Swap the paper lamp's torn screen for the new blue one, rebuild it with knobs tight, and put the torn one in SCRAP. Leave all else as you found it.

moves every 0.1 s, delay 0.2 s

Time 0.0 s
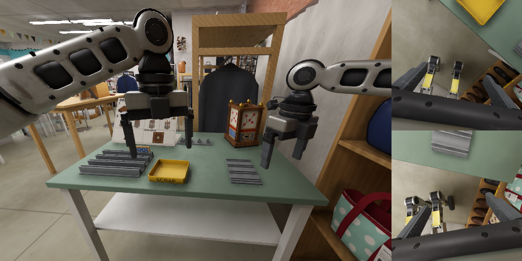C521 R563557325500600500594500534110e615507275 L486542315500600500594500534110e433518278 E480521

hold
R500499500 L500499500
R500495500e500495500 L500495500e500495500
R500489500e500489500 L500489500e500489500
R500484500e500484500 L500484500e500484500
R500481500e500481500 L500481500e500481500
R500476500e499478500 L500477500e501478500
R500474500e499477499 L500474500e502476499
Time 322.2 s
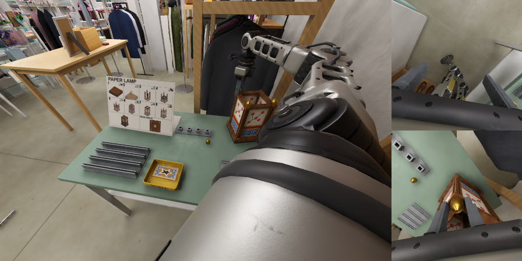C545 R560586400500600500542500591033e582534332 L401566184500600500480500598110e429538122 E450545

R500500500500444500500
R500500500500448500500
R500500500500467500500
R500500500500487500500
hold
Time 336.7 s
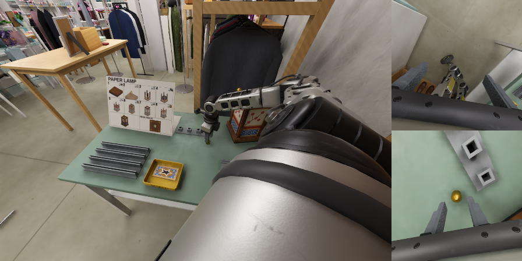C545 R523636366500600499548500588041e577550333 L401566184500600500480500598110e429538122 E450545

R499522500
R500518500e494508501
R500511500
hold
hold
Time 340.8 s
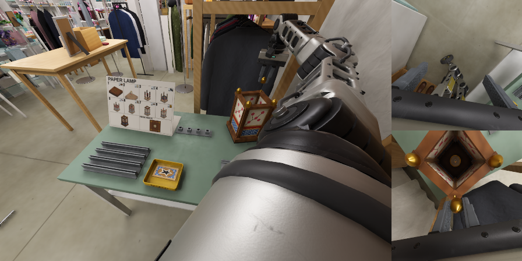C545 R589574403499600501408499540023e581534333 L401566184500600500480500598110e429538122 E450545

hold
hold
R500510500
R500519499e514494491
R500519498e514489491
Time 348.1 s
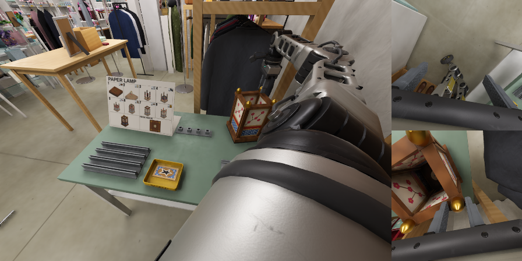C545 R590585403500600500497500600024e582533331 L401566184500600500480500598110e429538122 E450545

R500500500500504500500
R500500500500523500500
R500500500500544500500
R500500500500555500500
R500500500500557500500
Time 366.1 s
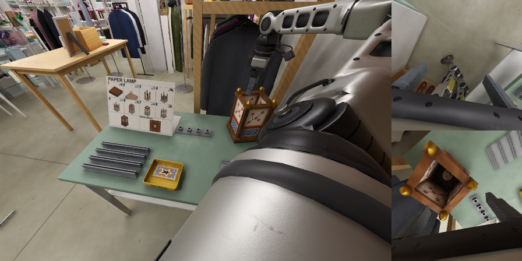C545 R561570376500600501452501413110e594504311 L401566184500600500480500598110e429538123 E450545

R469497471500494501500
R478498480500496501500
R489499491
hold
R500500500
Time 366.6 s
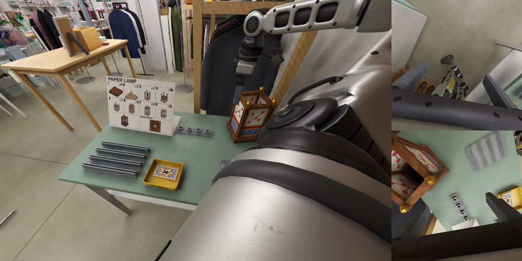C545 R545568360500600501460501408110e594501309 L401566184500600500480500598110e429538122 E450545

hold
hold
hold
hold
hold
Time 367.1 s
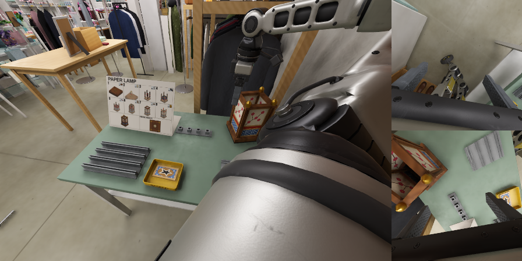C545 R545568360500600500460500408110e594501309 L401566184500600500480500598110e429538122 E450545

hold
hold
hold
hold
hold
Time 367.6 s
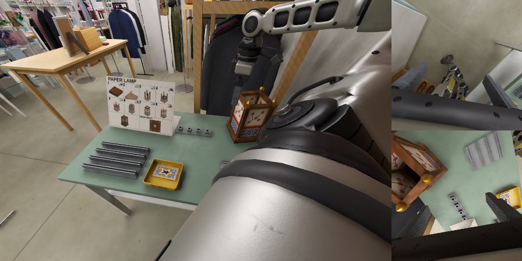C545 R545568360500600500460500408110e594501309 L401566184500600500480500598110e429538122 E450545

done
